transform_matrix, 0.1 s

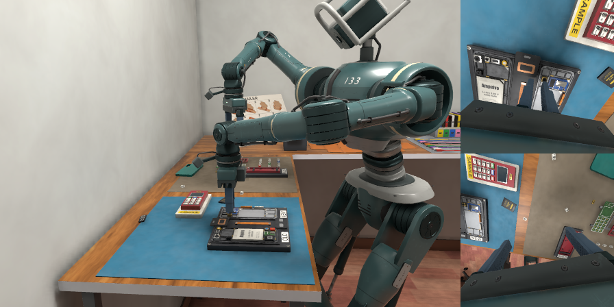R 362 -263 210, 1 0 -100, 0 -100 0, 110. L 478 18 55, 0 0 -100, -43 -90 0, 16. Base. Camera 756 898 429, -30 -92 -23, -95 32 -4
right matrix: 1.000 -0.001 0.008 0.362 -0.001 -1.000 0.004 -0.263 0.008 -0.004 -1.000 0.210; gripper: 0.110
left matrix: 0.901 -0.433 -0.002 0.478 -0.433 -0.901 -0.004 0.018 0.000 0.005 -1.000 0.055; gripper: 0.016
base: 0.000 0.000 0.000

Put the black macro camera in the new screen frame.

right matrix: 1.000 -0.001 0.008 0.362 -0.001 -1.000 0.004 -0.263 0.007 -0.004 -1.000 0.210
left matrix: 0.903 -0.429 -0.026 0.491 -0.429 -0.903 0.010 0.058 -0.028 0.002 -1.000 0.059
